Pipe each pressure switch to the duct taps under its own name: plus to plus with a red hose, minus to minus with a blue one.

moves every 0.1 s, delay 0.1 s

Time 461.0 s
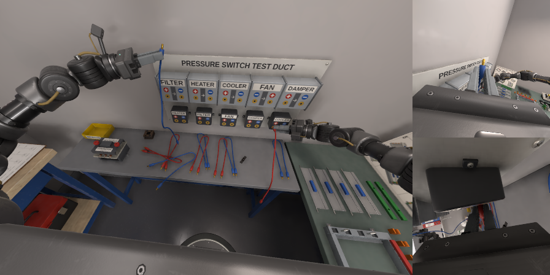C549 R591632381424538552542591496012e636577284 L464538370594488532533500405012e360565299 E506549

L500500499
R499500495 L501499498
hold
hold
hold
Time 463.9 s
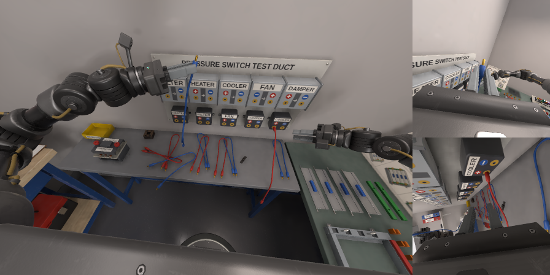C549 R599615355425541551545589495028e653565259 L494538345595489530529491405012e369567309 E506549

R499474470499499499500 L571506461487506499500e564499544
R498483480 L570509462485507499500
R499489488 L569511460484508500500
R499495495 L567517460480508500500
L563523460476508501500
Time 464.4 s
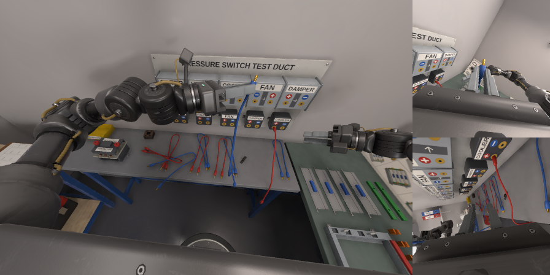C549 R599606343425543550547588494028e657558244 L530543324598494520517467407012e400568329 E506549

L557534462470508502500e565511510
L549543467466506504500
L539553476462502505500
L530561484460498506500
L520569493465491506500
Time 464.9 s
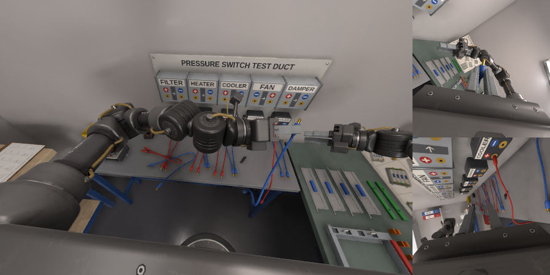C549 R599605343425543550547588495028e657558244 L556564308599508511513422439012e431576333 E506549

L513575499472485507500e518555478
L507579506479482506500e511564468
L504579513482482505500e503567461
L502577524486483504500e496559460
L502570536489487503500e494539469
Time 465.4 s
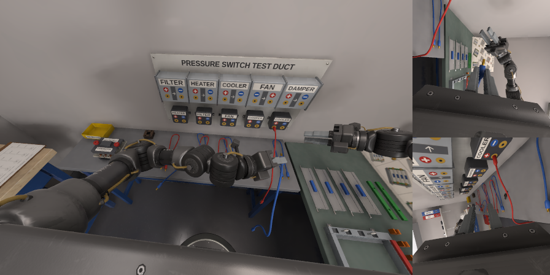C549 R599605343425543550547588495028e657558244 L562602311592526528531406484012e440605320 E506549

L503558551493491501500e493517486
L505547564496495500500e496501499
L506532574e502489510
L506521577500499500500e509482514
L506514577e515479516
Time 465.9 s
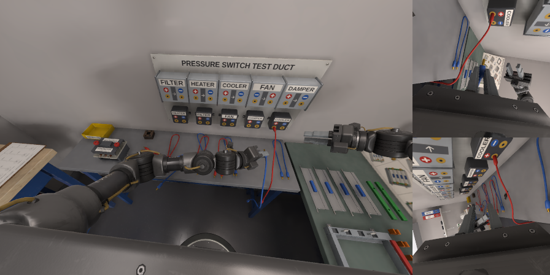C549 R599605343425543550547588495028e657558244 L565627339588530536534406496012e438613313 E506549

L506508571e520478515
L505504559e521480512
L504501548
L502499532500500500500
L501498519
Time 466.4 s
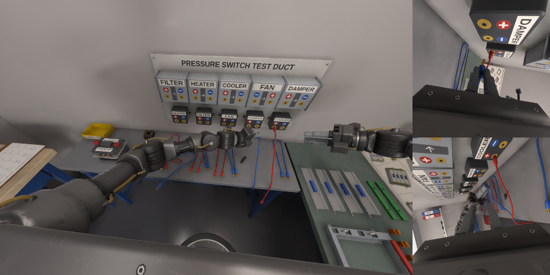C549 R599605343425543550547588495028e657558244 L567632369588530537534406497012e447604319 E506549

L500499509
L500499504
hold
hold
hold
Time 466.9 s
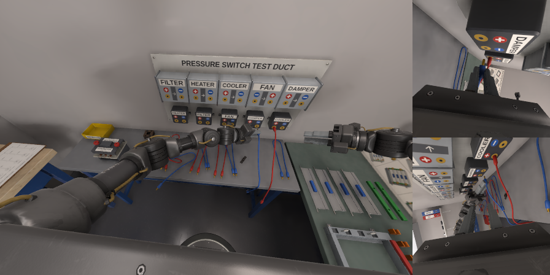C549 R599605343425543550547588495028e657558244 L568632373588530537534406497012e450602320 E506549

hold
hold
hold
hold
hold
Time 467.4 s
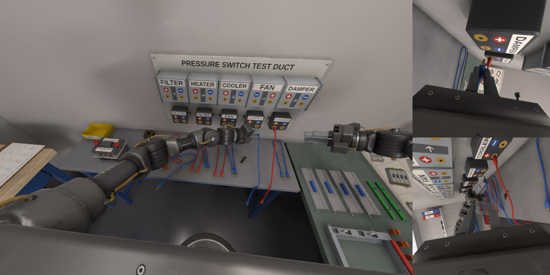C549 R599605343425543550547588495028e657558244 L568632373588530537534406497012e450602320 E506549

hold
hold
hold
hold
hold
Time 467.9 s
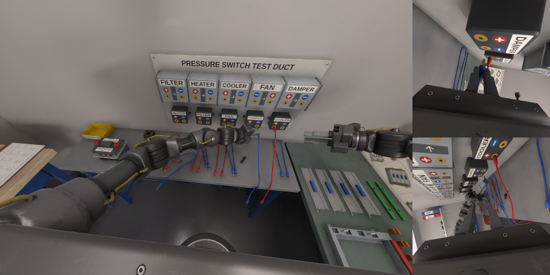C549 R599605343425543550547588495028e657558244 L568632373588530537534406497012e450602320 E506549

hold
hold
hold
hold
hold
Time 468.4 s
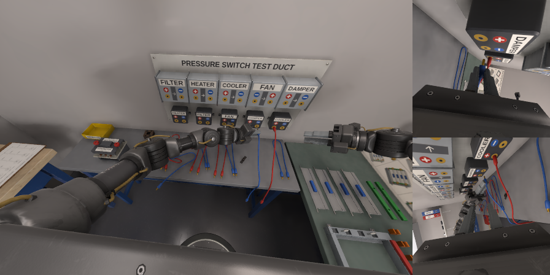C549 R599605343425543550547588495028e657558244 L568632373588530537534406497012e450602320 E506549

hold
hold
hold
hold
hold
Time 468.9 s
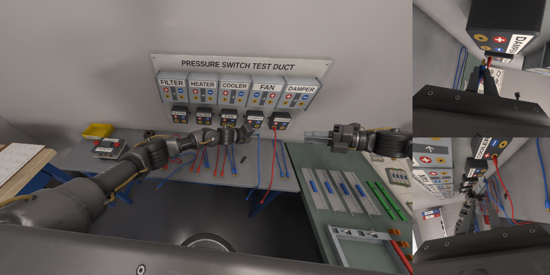C549 R599605343425543550547588495028e657558244 L568632373588530537534406497012e450602320 E506549

hold
hold
hold
L500500505
L500500510
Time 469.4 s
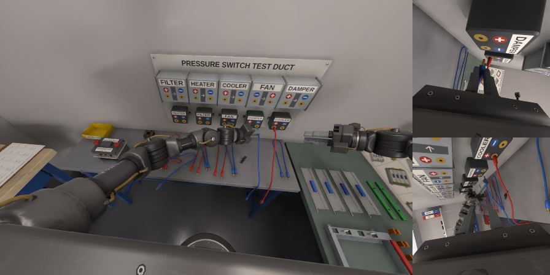C549 R599605343425543550547588495028e657558244 L568632373588530537534406497012e450602320 E506549

L501500512
L500500511
L501500508
L500499506
L500499505
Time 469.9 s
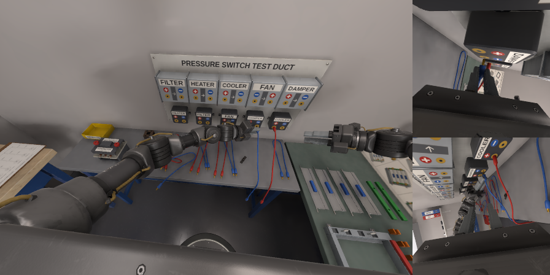C549 R599605343425543550547588495028e657558244 L568632378588530536534406497012e453600321 E506549

L500500507
L501500508
L500499509
hold
hold
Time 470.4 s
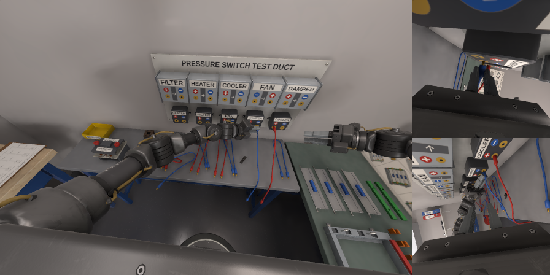C549 R599605343425543550547588495028e657558245 L568632381588531535534406497012e456599322 E506549

L500499506
hold
hold
hold
hold
